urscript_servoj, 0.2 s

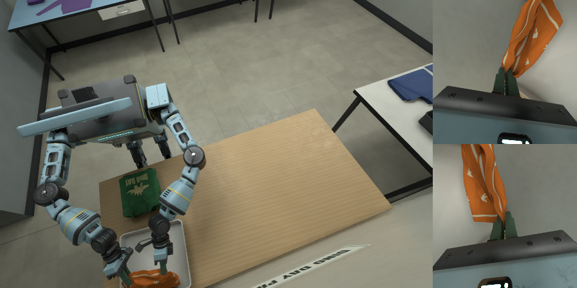R joints 116 9 -101 57 -127 42 -19, 782 -29 154, 76 19 -62, 64 -10 76, 5. L joints 112 23 -89 68 -130 45 -30, 779 122 166, 76 -18 -62, -64 -8 -76, 4. Torso joints 395. Base. Camera 792 417 1131, -49 5 -87, 23 97 -7
servoj([2.0321, 0.1553, -1.7587, 1.0010, -2.2132, 0.7282, -0.3355]) # right
rq_move(244) # right
servoj([1.9543, 0.4019, -1.5528, 1.1835, -2.2608, 0.7934, -0.5238]) # left
rq_move(245) # left
set_torso([0.395])
set_base([0.000, 0.000, 0.0000])

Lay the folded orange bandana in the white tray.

servoj([2.0308, 0.1911, -1.7607, 1.0896, -2.1976, 0.7753, -0.3208]) # right
rq_move(255) # right
servoj([1.9380, 0.4284, -1.5569, 1.2459, -2.2470, 0.8338, -0.5041]) # left
rq_move(255) # left
